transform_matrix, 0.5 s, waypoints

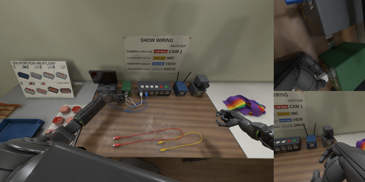R 407 -310 208, 14 64 -76, 97 -25 -4, 10, tips 15 23 91, 15 56 92, 5 36 62, -8 34 55, -18 33 50. L 561 228 38, 67 -72 -16, -12 -33 94, 6, tips 10 -27 104, 17 -47 105, 6 -44 104, -8 -34 49, -16 -28 51. Base. Camera 124 19 638, 63 16 -76, 25 -97 0
right matrix: 0.216 0.967 0.139 0.407 0.727 -0.254 0.638 -0.310 0.652 -0.037 -0.757 0.208; gripper: 0.010; thumb: 0.015 0.023 0.091; index: 0.015 0.056 0.092; middle: 0.005 0.036 0.062; ring: -0.008 0.034 0.055; little: -0.018 0.033 0.050
left matrix: 0.729 -0.121 0.674 0.561 0.612 -0.327 -0.720 0.228 0.308 0.937 -0.164 0.038; gripper: 0.006; thumb: 0.010 -0.027 0.104; index: 0.017 -0.047 0.105; middle: 0.006 -0.044 0.104; ring: -0.008 -0.034 0.049; little: -0.016 -0.028 0.051
base: 0.000 0.000 0.000

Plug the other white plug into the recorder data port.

right matrix: 0.217 0.966 0.137 0.408 0.727 -0.254 0.638 -0.311 0.651 -0.039 -0.758 0.206; middle: 0.005 0.037 0.062
left matrix: 0.719 -0.132 0.682 0.574 0.618 -0.326 -0.715 0.229 0.317 0.936 -0.152 0.042; gripper: 0.000; thumb: 0.015 -0.056 0.090; index: 0.016 -0.032 0.098; middle: 0.004 -0.031 0.097; little: -0.016 -0.029 0.051
